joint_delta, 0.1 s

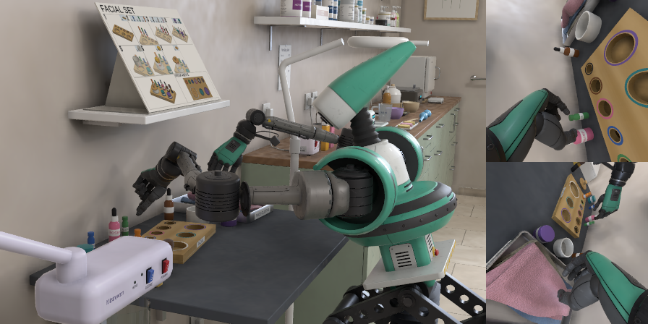R joints 104 62 -71 98 -88 72 130, 615 -261 892, 34 -28 -90, 25 95 -20, 26, tips 15 26 124, 21 68 125, 4 67 125, -13 67 122, -27 70 109. L joints 107 39 -84 92 58 -55 -9, 706 102 871, 51 32 -80, -52 85 1, 18, tips 15 -24 124, 16 -70 126, 6 -43 74, -10 -40 66, -21 -39 60. Torso joints 111. Base. Camera -240 1652 1343, 38 -91 -18, -92 -39 2

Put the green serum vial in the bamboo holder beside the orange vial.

Rt500500500i500500500m500500500r500500500l500500500 L490466496455478513507501t500499500i500500500m499500500r500500500l500500500 B500500500
